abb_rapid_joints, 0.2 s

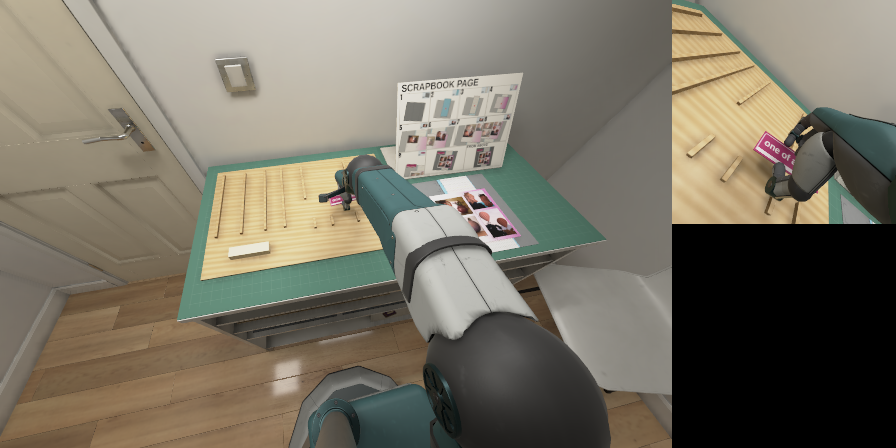R joints -87 33 81 28 0, 76 674 67, 0 2 -100, 4 100 2, 18, tips 16 24 106, 17 69 108, 6 45 65. Torso joints 485. Base. Head 77 55. Camera -42 244 576, 13 56 -82, 98 -22 0
MoveAbsJ [-87.5,33.1,80.9,27.8,-0.2], vmax, fine, tool0;
g_MoveTo 17.6;
Set_thumb [16.4,24.3,106.4];
Set_index [17.4,69.3,107.7];
Set_middle [6.4,44.6,65.4];
Set_torso [485.2];
Set_base [0.0,0.0,0.0];
Set_head [77.2,55.0];

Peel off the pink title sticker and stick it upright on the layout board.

MoveAbsJ [-87.3,33.1,80.9,27.8,-0.3], vmax, fine, tool0;
g_MoveTo 2.9;
Set_thumb [16.4,27.3,106.4];
Set_index [18.1,65.3,106.4];
Set_middle [6.4,44.6,65.5];
Set_base [5.9,0.0,0.0];
